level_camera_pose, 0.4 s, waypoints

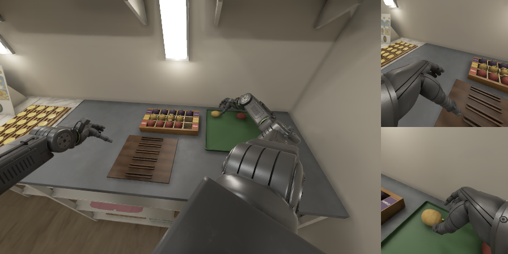R 187 549 700, -54 84 8, -1 -10 99, 34, tips 12 7 104, 12 71 105, 6 36 62, -9 34 55, -18 34 49. L -348 439 395, 49 80 36, 66 -7 -75, 81, tips 13 10 103, 18 -89 104, 3 -90 105, -11 -90 102, -24 -88 86. Base. Head -54 45. Camera 1471, 0 71 71, 100 0 0
R547637425446584508499490599034t500500500i500500500m500500500r500500500l500500500 L413610349549580536566493425081t500500500i500500500m500500500r500500500l500500500 B500500500 E500500

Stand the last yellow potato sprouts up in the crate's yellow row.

R544646426446584507496490599034m500500499
